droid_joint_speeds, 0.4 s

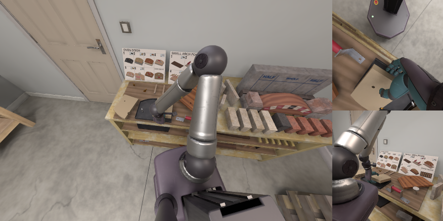R joints 14 44 41 125 95 -38 114, 446 71 873, 75 -30 -59, -56 20 -81, 55, tips 15 12 124, 21 82 126, 4 82 125, -13 83 121, -28 84 109. Torso joints 712. Base. Camera 12 140 1585, 55 -11 -83, -20 -98 0

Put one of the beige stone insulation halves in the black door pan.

[0.57, 0.28, 0.40, -0.34, 0.98, -0.46, -1.30, 0.42, 0.000, 0.000, 0.000, 0.000, 0.000, 0.000, 0.000, 0.000, 0.000, 0.000, 0.000, 0.000, 0.000, 0.000, 0.000, 0.000, 0.000, 0.000, 0.000]
